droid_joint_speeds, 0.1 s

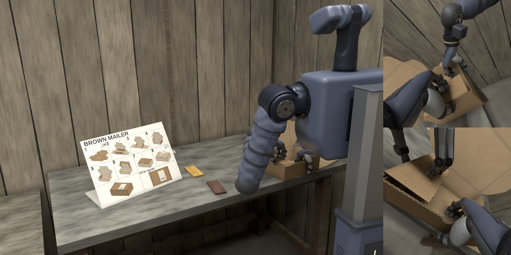R joints 4 27 -34 115 8 -69 28, 437 -128 818, -1 -1 -100, 97 25 -2, 48, tips 15 16 124, 21 78 125, 5 79 125, -13 79 122, -28 80 109. L joints 11 14 -26 109 -131 72 141, 437 11 887, 9 -20 -97, -32 92 -22, 38, tips 16 -21 124, 20 -73 124, 4 -74 124, -13 -69 121, -28 -72 110. Torso joints 768. Base. Camera -893 744 1522, 93 -22 -30, -24 -97 -4

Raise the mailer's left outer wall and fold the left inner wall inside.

[0.04, -0.03, -0.01, -0.09, 0.05, -0.06, -0.02, 0.51, 0.000, 0.000, 0.000, 0.000, 0.000, 0.000, -0.011, -0.001, -0.001, 0.000, 0.000, 0.000, 0.000, 0.000, 0.000, 0.10, -0.05, -0.15, -0.26, -0.20, 0.12, 0.05, 0.76, -0.006, 0.018, 0.005, 0.000, -0.012, 0.003, 0.000, 0.000, 0.000, 0.000, 0.000, 0.000, 0.000, 0.000, 0.000, -0.003, 0.000, 0.000, 0.00]
